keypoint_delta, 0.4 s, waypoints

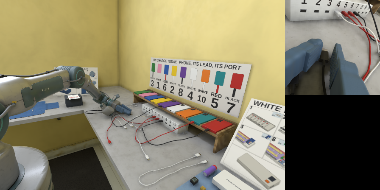R -80 407 918, 90 34 -26, -24 -9 -97, 19. Base. Camera 426, 1 28 96, 100 -4 0

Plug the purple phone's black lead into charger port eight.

R499504499502501514503500504 B500500500
